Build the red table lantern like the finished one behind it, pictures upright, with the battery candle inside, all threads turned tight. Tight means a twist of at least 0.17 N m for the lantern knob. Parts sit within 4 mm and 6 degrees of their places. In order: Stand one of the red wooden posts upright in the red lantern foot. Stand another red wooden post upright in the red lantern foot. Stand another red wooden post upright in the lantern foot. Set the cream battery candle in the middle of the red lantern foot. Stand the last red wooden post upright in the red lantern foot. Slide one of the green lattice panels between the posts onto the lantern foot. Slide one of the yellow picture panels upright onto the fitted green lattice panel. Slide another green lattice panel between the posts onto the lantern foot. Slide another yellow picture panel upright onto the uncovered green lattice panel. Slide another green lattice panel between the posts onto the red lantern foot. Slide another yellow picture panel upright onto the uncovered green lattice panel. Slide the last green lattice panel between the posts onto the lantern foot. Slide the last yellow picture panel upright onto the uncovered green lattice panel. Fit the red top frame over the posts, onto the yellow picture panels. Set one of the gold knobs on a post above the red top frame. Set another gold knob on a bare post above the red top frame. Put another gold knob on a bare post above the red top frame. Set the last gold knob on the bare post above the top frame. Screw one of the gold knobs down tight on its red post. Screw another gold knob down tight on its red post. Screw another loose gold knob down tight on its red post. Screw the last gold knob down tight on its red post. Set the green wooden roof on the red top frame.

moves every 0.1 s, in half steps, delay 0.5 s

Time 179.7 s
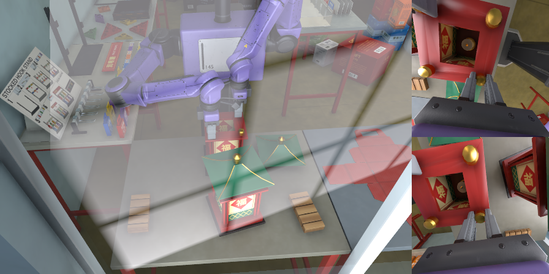C544 R499690455500600500507500400024e420654476 L525690484500600500498500600023e571574520

R499500499500654500500e497450503 L500500500500660500500e571562435
R499500499500654500500 L501500499500660500500
R499500499500654500500e499452504 L500500500500662500500e561568442
R500500500499654501500 L500500500500662500500
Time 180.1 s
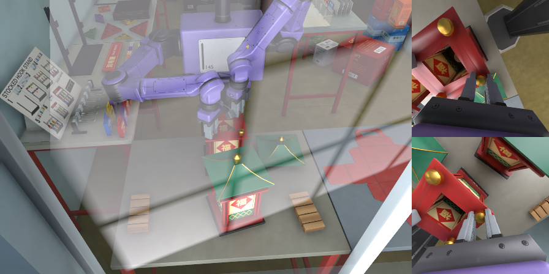C544 R499690455500600500439500420024e419647476 L525690484500600500568500573023e581578511

R500500500499654501500e504452504 L500500500500662500500e550574451
R500500500500654500500 L500500500500660500500
R500500500500652500500e506454506 L500500500500660500500e539574460
R500500500500654500500 L500502500500660500500
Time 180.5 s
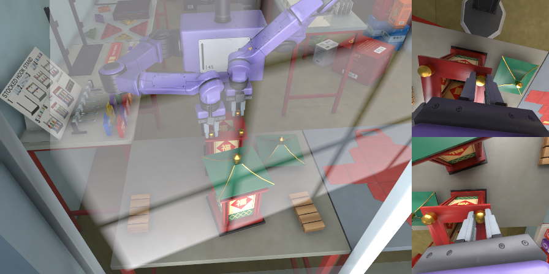C544 R499690455500600500400500491024e418639476 L525690484500600500600500496023e592587501

R500500500500654500500e509452508 L500502500500662500500e530574465
R500500500500654500500 L500502500500662500500
R500500500500654500500e512452511 L500500500500662500500e523572473
R500500500500652500500 L500500500500662500500
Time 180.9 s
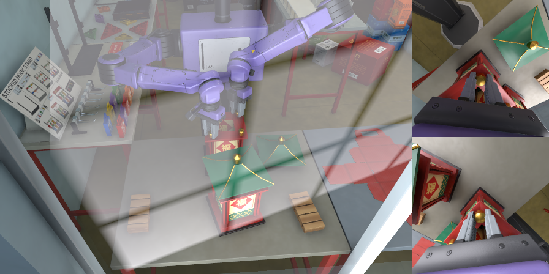C544 R499690455500600500426500567024e418631477 L525690484500600500561500420023e600598493

R500500500500654500500e514450514 L500500500500662500500e515570478
R500500500500654500500 L500500500500662500500
R500500500500654500500e520448517 L500500500500662500500e511568480
R500500500500654500500 L501500499499662499500
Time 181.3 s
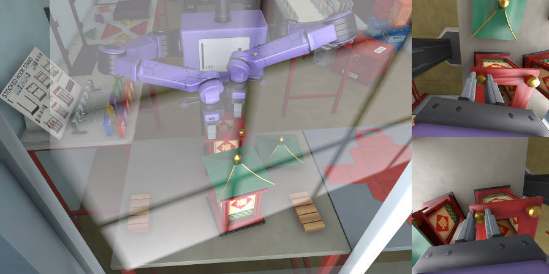C544 R499690455500600500500500600024e419623478 L525690484500600500478500402023e605609488

R500500500500646500500e522448518 L500500500499654499500e505564486
R500500500500608500500 L501500499499612499500
R500500500500554500510 L500502500500558500510
R500500500500478500500 L501500499500480500500
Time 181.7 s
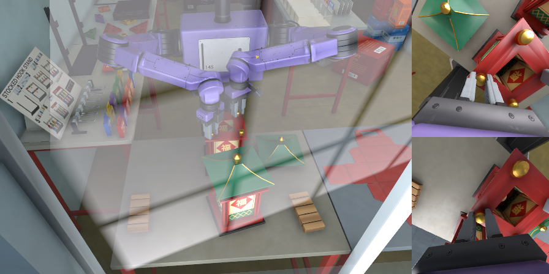C544 R499690455500600500573501568024e422615480 L525690484500600500411500454023e608620484

R500498500500414500500e480536489 L500500500500414500500e497466506
R500498500500370500500 L500500500500370500500
R497500500500350500500e471560481 L499500501500350500500e490440513
R499500499500344500500 L500500500500344500500
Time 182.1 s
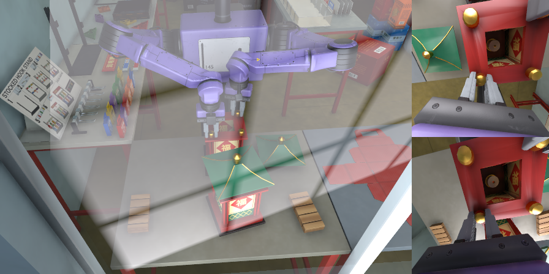C544 R499690455500600500600500497024e426606483 L525690484500600500406500534023e609629482

R500500500500342500500e477560484 L500500500500342500500e488436516
R500500500500342500500 L500500500500342500500
R500500500500342500500e483558486 L500498500501342501500e482438522
R500500500500342500500 L500498500501342501500
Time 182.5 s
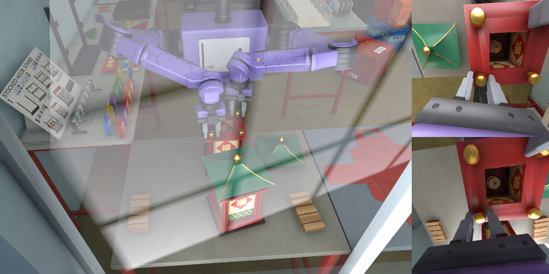C544 R499690455500600500597500522034e424609482 L525690483500600500400500509033e609626483

R500500500500344500500e488556489 L500498500501342501500e478438526
R500500500500344500500 L500500500500342500500
R500500500500342500500e493556490 L500500500500342500500e471436530
R500500500500342500500 L500500500500342500500
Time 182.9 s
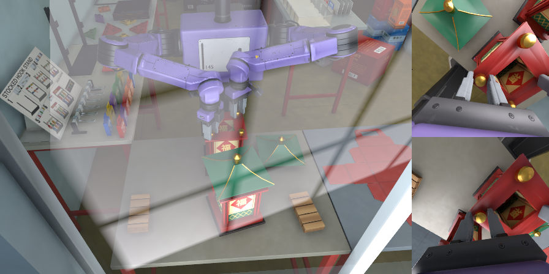C544 R499690455500600500548500588034e421618479 L525690483500600499427500432033e607616485

R499500501500342500500e496556493 L500498500501342501500e465436536
R500500500500342500500 L500498500501342501500
R500502500500342500500e498554496 L500498500501342501500e456436543
R500502500500342500500 L500500500500344500500
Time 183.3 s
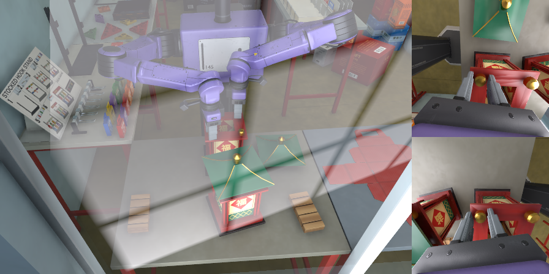C544 R499690455500600500466500594034e419627478 L525690484500600500504500400033e604606489

R500500500500342500500e503554497 L500500500500344500500e445440552
R500500500500342500500 L500500500500344500500
R500500500500350500500e504554498 L500498500500350500500e442448555
R500500500500390500500 L500498500500390500500
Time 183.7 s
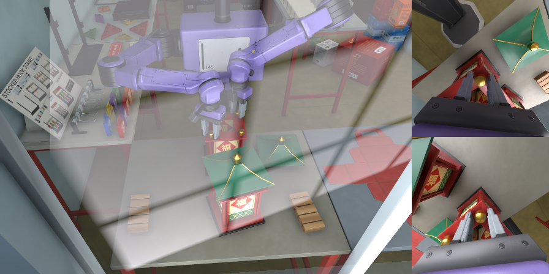C544 R499690455500600500407500536034e418635477 L525690483500600500578500437033e598595495

R500500500500444500467 L500498500500444500467
R500500500500522500500 L500500500500522500500
R500500500500586500500e496472502 L501500499500586500500e539532465
R500500500500630500500 L501502499500630500500
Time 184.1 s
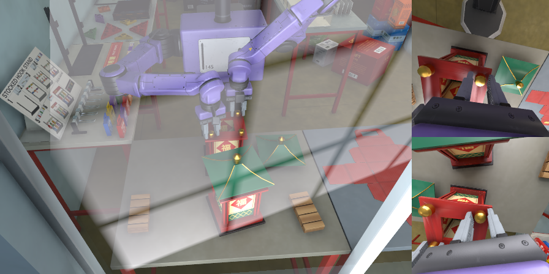C544 R499690455500600500412500453034e418643476 L525690484500600500599500517033e589585503

R500500500500650500500e496454502 L501502499500650500500e564562442
R500500500500656500500 L500502500500656500500
R500500500500658500500e499452504 L500502500500658500500e558570445
R500500500500658500500 L500502500500658500500
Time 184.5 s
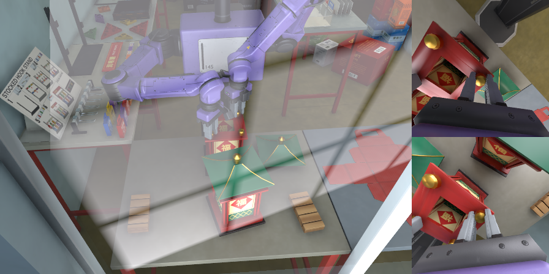C544 R499690455500600500439500421023e419647476 L525690484500600500582500557024e584581507

R500500500500658500500e502452504 L500502500500658500500e547572454
R500500500500658500500 L501502499500656500500
R500500500500658500500e506452506 L500502500500656500500e536572462
R500500500500658500500 L500502500500656500500
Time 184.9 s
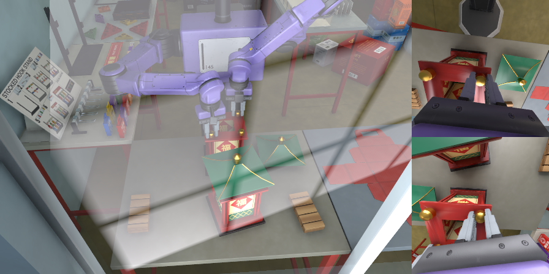C544 R499690455500600500402500481023e418640476 L525690484500600500599500487024e593589500

R500500500500658500500e509450508 L500502500499658499500e526572467
R500500500500658500500 L500502500499658499500
R500500500500658500500e513450510 L500502500500658500500e521570473
R500500500500658500500 L501502499500658500500
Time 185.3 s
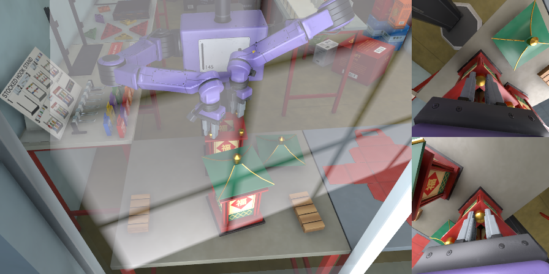C544 R499690455500600500421500562023e418632477 L525690484500600500555500417024e601599492

R500500500500658500500e517448511 L500502500500658500500e517568480
R500500500500658500500 L500502500500658500500
R500500500500658500500e522446515 L500502500500658500500e511568483
R500500500500658500500 L500502500500658500500
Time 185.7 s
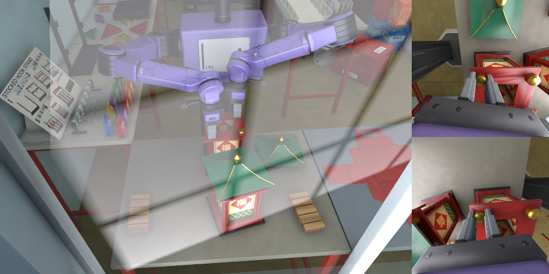C544 R499690455500600500495500600023e419624478 L525690484500600500474500403024e605610487

R500500500500650500500e524448518 L500502500500650500500e507566487
R500500500500610500500 L500502500500610500500
R499500499500564500500 L500502500500564500500
hold
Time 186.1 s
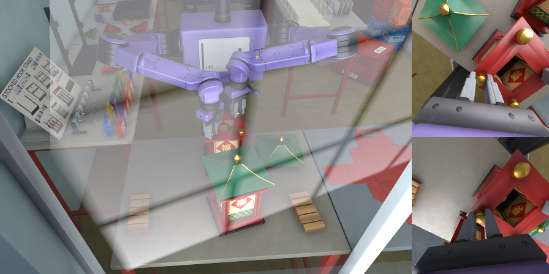C544 R499690455500600500572500570023e421615480 L525690484500600500410500456024e608620484

hold
R500500500
hold
R500500500501476501510 L500502500500474500510
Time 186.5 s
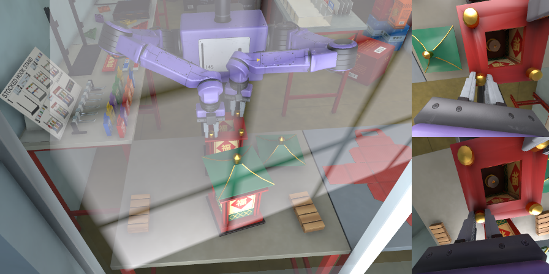C544 R499690455500600499600500497023e425607483 L525690483500600500406500534024e609630482

R500500500501430501500e486528489 L500502500500428500500e499472504
R500500500500386500500 L500500500500384500500
R500500500500358500500e474556481 L500498500500358500500e495442511
R500500500500346500500 L499498501500346500500
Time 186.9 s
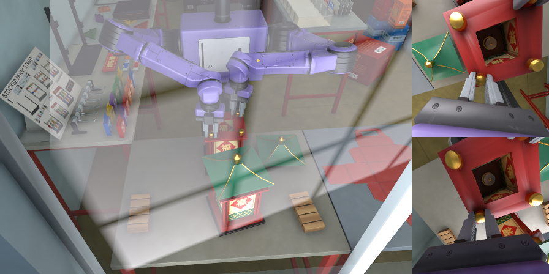C544 R499690455500600499599500486023e426606484 L525690483500600500410500544024e609631482

R500500500500344500500e478560482 L499498501500344500500e490438516
R500500500500342500500 L500500500500342500500
R500500500500342500500e483560486 L500500500500342500500e485440519
R500500500500342500500 L500500500500342500500
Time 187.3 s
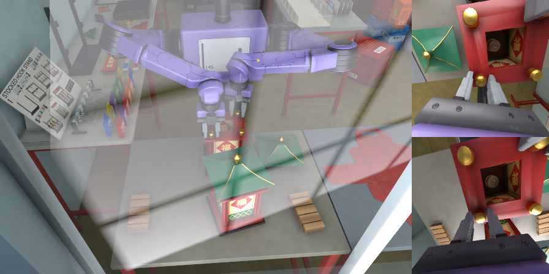C544 R499690455500600500599500513033e424608482 L525690483500600500402500518034e609628482

R500500500500342500500e488556489 L500500500500342500500e481438523
R499500499500342500500 L500500500500342500500
R500502500500342500500e491556492 L501498501501342501500e475436529
R500500500500342500500 L500498500501342501500
